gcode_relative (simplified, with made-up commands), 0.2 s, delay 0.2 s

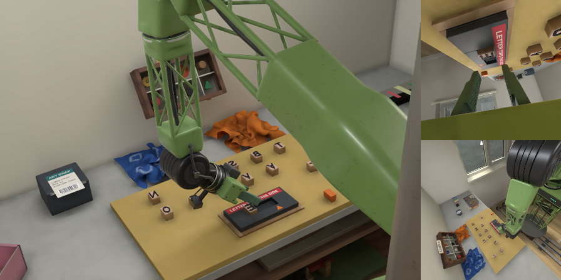R 709 52 85, 16 -71 -69, 98 21 0, 44. Base. Camera -319 435 934, 82 -23 -52, -31 -95 -7

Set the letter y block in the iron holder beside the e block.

M100 (base) 7.9 -43.7 3.2
